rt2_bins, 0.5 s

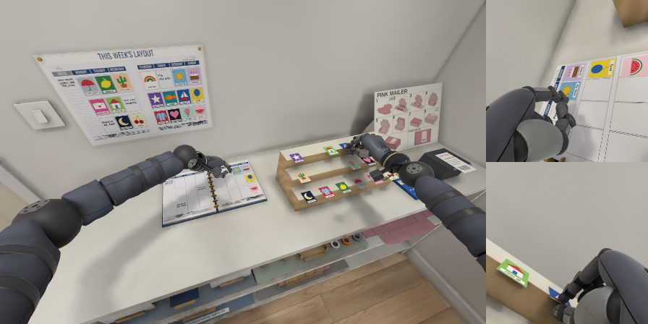R 630 -500 161, 70 10 -71, 70 10 71, 0, tips 15 39 125, 16 57 127, 6 44 74, -10 40 66, -21 39 60. L 654 4 49, 3 -2 -100, -75 67 -3, 0, tips 33 -78 94, 29 -110 122, 6 -41 64, -10 -37 59, -22 -38 54. Base. Head -9 42. Camera 133 -13 605, 73 -11 -67, -15 -99 0

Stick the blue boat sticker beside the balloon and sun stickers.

0 126 128 131 128 128 128 255 129 135 125 129 118 125 128 128 125 128 128 126 129 128 126 128 128 128 128 128 128 255 128 128 128 128 128 128 128 128 128 128 128 128 128 128 128 128 128 128 128 128
